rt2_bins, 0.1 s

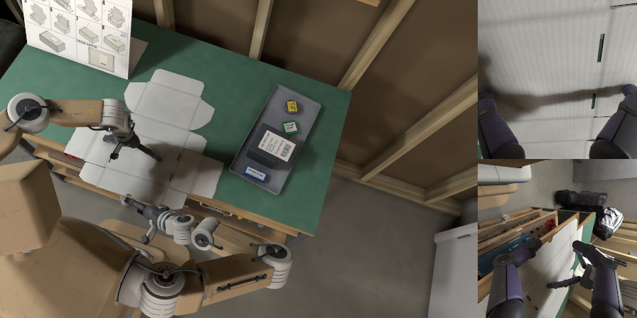R 230 -65 60, 15 82 -56, 10 55 83, 49, tips 0 -33 146, 0 33 146. L 425 45 -5, 1 0 -100, 1 100 0, 126, tips 0 102 126, 0 -104 127. Base. Camera 39 -371 1230, 37 3 -93, 32 -94 9

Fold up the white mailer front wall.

0 128 128 128 128 128 128 155 128 128 128 128 128 128 128 128 129 128 128 128 0 128 128 128 128 129 128 128 128 128
